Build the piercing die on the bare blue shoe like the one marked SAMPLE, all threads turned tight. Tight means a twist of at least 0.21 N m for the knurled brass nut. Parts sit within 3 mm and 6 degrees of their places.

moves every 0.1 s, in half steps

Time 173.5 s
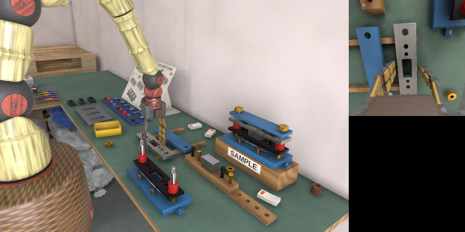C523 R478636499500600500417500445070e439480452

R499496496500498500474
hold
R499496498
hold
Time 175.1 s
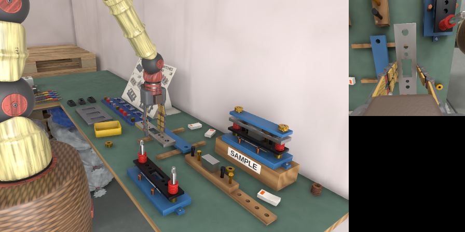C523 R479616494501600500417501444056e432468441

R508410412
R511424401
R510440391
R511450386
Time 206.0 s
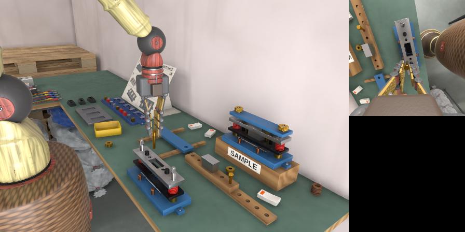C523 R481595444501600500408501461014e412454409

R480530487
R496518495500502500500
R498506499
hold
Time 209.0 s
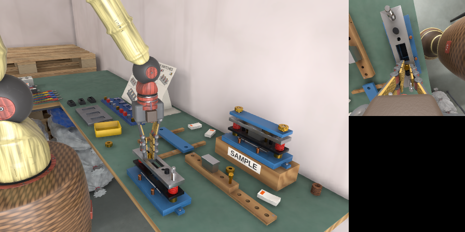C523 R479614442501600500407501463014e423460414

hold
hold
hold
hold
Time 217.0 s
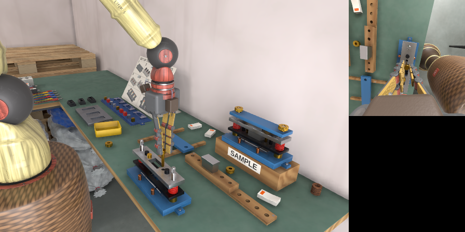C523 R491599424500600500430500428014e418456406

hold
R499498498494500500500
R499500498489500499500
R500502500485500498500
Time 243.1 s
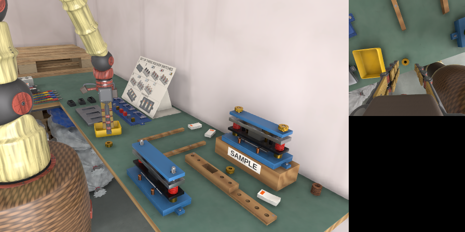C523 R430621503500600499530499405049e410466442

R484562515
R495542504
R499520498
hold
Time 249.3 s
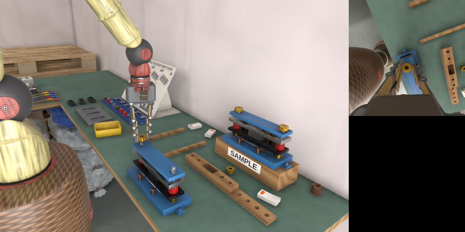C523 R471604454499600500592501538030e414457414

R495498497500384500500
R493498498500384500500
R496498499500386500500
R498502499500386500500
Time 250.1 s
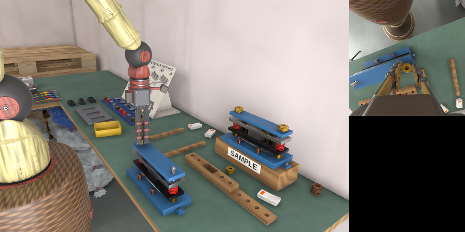C523 R471605454500600499469501595031e415457415

hold
hold
R500502500502548499500
R500502500502598499500
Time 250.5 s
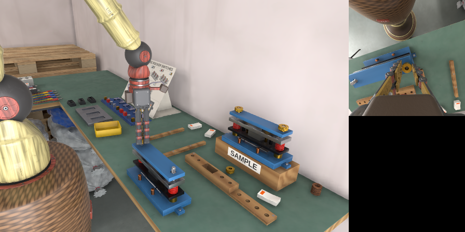C523 R471605454500600499476501597031e415457415

R500500500502626499500
R499500498502628499500
R499500498502630499500
R499500498502630499500
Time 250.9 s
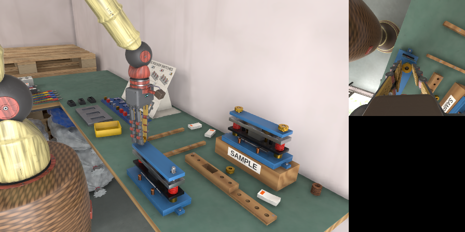C523 R471605454500600499559501581030e415457415

R499500498502630499500
R498500499502630499500
R498500499502630499500
R498500499502630499500
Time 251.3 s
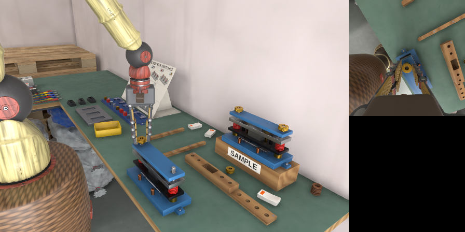C523 R471605454499600499600501505030e415457415

R498500499502630499500
R498500499502630499500
R498500499502628499500
R498500499502628499500
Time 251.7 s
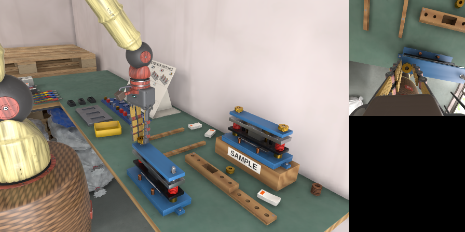C523 R471606454500600500567500426030e415457415

R498500499502630499500
R498500499502630499500
R496498499502630499500
R496498499502630499500
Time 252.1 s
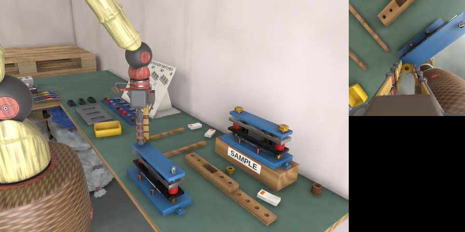C523 R471606454500600500485500401030e415457415

R496498499502630499500
R496498499502630499500
R496498501502630499500
R498498501502630499500
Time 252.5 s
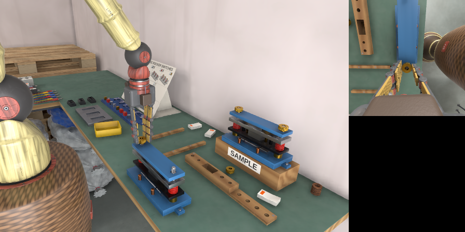C523 R471606454501600499414500449030e415457415

R498498501502630499500
R498498501502628499510
R498498501502628499509
R498498501502622499500
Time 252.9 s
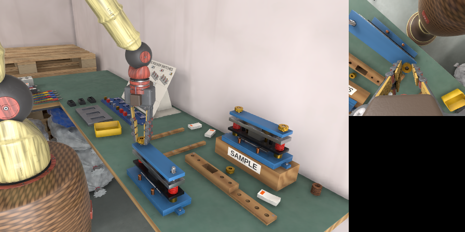C523 R471606454500600499406500534031e416457415

R498498501502580499500
R499498496502534499500
hold
hold
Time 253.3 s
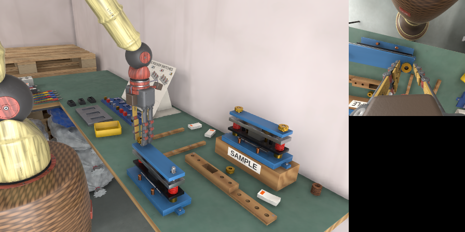C523 R471606454500600500424500565040e416457415

hold
hold
hold
R499496498500450500500
R499496498500400500500
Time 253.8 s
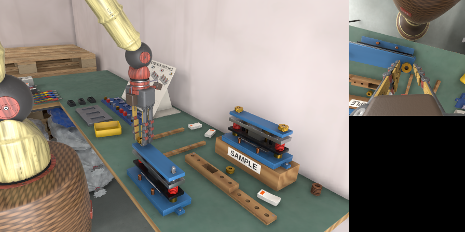C523 R471606454500600500418500557040e416457415

R499496496499374498500
R497498497499372498500
R497498497500372500500
R499496498500372500500
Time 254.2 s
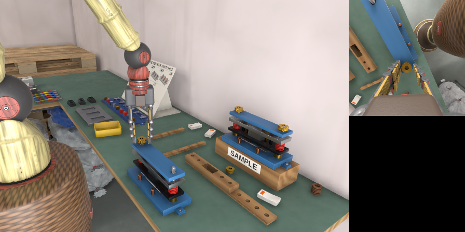C523 R471606454501600500404501472040e415456415

R499496498500372500500
R499496496500372500500
R497498497498372501500
R499498496500372500500
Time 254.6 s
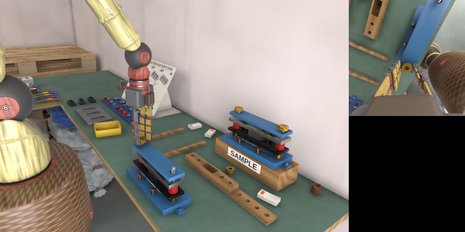C523 R471606454500600500462500408040e415456415

R499498498500372500500
R499496496500374500500
R497496497500372500500
R498498499500372500500
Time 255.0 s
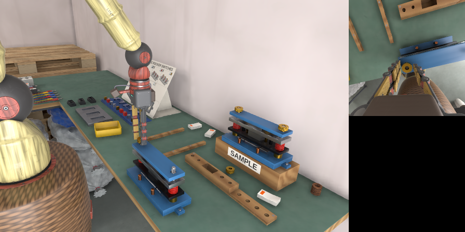C523 R471606454500600501548501412040e416456415

R499498498500372500500
R499498498499372498500
R499496496499372498500
R497496497500372500500
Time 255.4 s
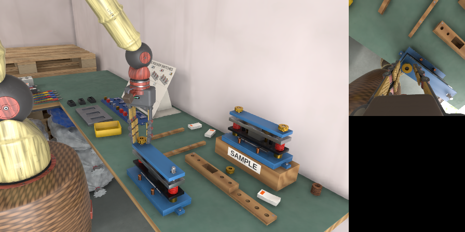C523 R471606454500600500599500483040e416456415

R499496496500372500500
R499498498500372500500
R499498498500372500500
R499496498500372500500
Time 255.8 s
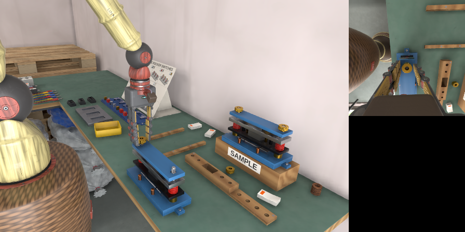C523 R471606454499600500575501566040e416456415

R499496496500374500500
R497496497499374498480
R497498497500372500500
R499498498500380500500
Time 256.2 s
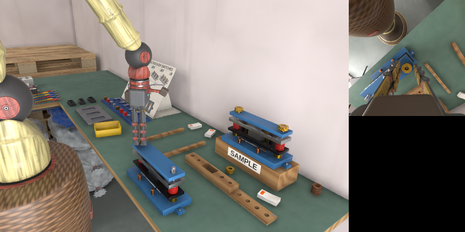C523 R471606454500600499496501600040e416456415

R499498498500422500500
R499496498502468499500
hold
R499496496500500500500
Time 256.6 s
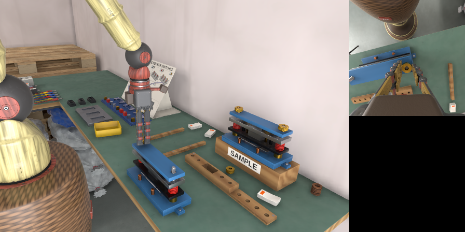C523 R471606454500600500462500592031e416456415

hold
hold
hold
R499496496500550500500
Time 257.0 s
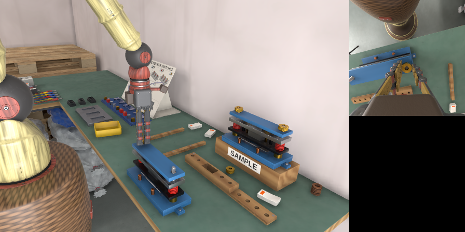C523 R471606454500600499462500592030e416456415

R499496496500600500500
R497496497500626500500
R497496497500628500500
R497496497500628500500
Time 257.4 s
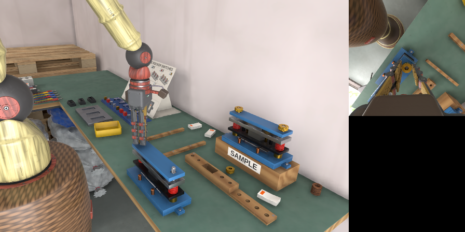C523 R471606454500600500537501593030e416456415

R497496497500628500500
R497496497500628500500
R497496497500630500500
R497496497502630499500
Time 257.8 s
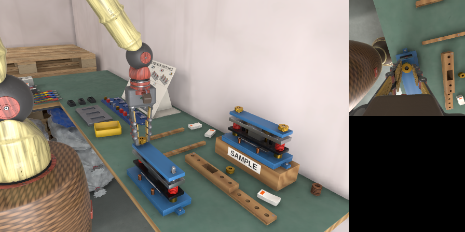C523 R471606454499600500596501529030e416456415

R497496497502628499500
R497496497500628500500
R498496499500628500500
R498496499500628500500
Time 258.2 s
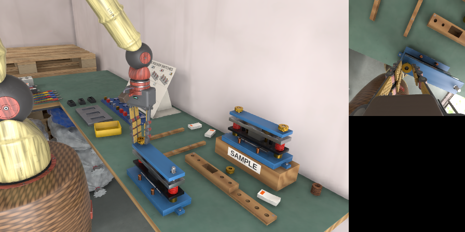C523 R471606454500600500582500443030e416456415

R498496499502628499500
R498496499502630499500
R498496499502630499500
R498496499500628500500
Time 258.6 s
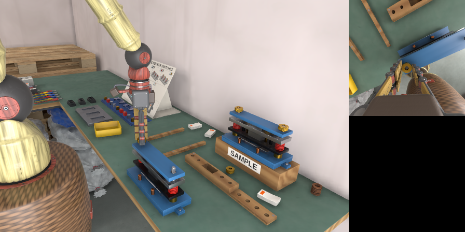C523 R471606454500600500507500400030e416456415

R498496499502628499500
R498496499502628499500
R498496499502628499500
R499496498502628499500
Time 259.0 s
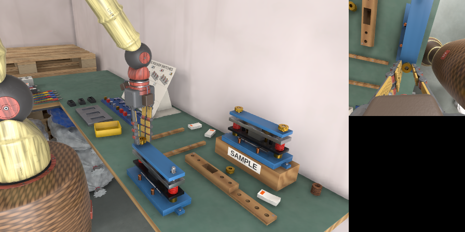C523 R471606454500600500427500432030e416456415

R499496498502630499500
R499496498502630499500
R499496498502628499510
R499496498502628499509
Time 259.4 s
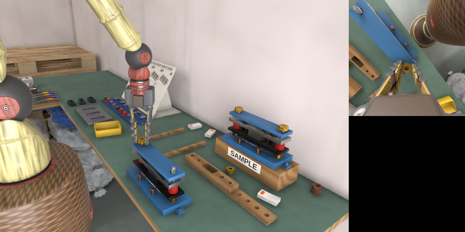C523 R471606454500600499401500515030e416456415

R499496498501620498500
R499496498499578498500
R499496496500532500500
hold
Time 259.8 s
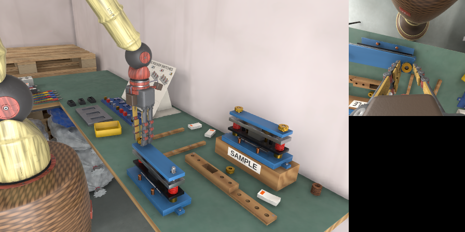C523 R471606454500600499425501566039e416456415

hold
R498498499
hold
hold
